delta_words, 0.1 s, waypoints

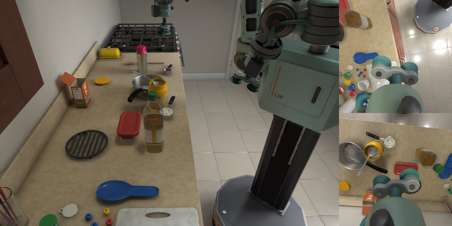R -19 275 941, 0 100 0, 36 0 -93, 40. L 199 298 554, -15 95 26, 87 25 -43, 40. Camera 719, 0 58 82, 100 0 0

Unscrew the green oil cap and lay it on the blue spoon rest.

R left 2 down 19 near 23 cw 17 L left 26 down 42 away 26 tipaway 12 ccw 12 tipleft 5
